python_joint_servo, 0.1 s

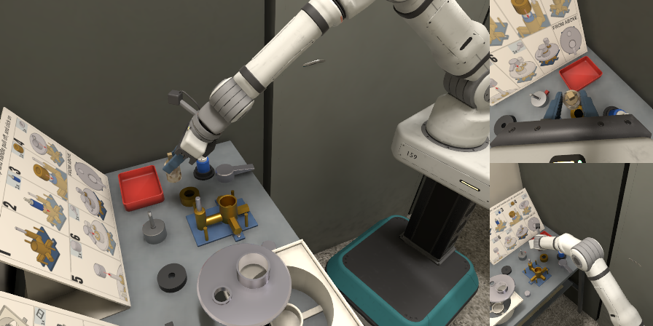R joints 20 44 85 -55 19 -109, 744 -319 137, 48 -46 -74, -69 -72 1, 33. Torso joints 498. Base. Camera 975 290 633, -46 -63 -63, -80 60 -3
arm.servo_j([0.357, 0.770, 1.489, -0.968, 0.330, -1.897])
arm.gripper.move(0.033)
torso.move(0.498)
base.move(0.000, 0.000, 0.000)

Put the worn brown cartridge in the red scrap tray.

arm.servo_j([0.408, 0.894, 1.268, -0.779, 0.381, -2.114])
arm.gripper.move(0.000)
